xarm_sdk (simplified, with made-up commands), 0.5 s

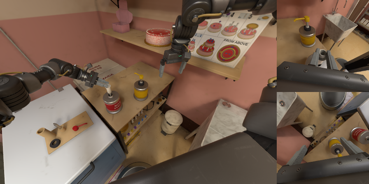R 481 -314 413, 0 0 -100, 0 100 0, 110. L 652 52 276, -22 -83 -52, -97 25 0, 22. Camera 128 -23 707, 66 -20 -73, -29 -96 0
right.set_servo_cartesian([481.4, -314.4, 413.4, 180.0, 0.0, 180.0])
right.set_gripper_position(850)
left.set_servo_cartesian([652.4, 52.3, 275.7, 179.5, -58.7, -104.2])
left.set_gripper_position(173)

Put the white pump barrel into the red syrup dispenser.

right.set_servo_cartesian([481.1, -314.2, 413.6, 180.0, 0.0, 180.0])
left.set_servo_cartesian([652.6, 52.5, 203.0, 179.7, -58.6, -104.3])
left.set_gripper_position(122)
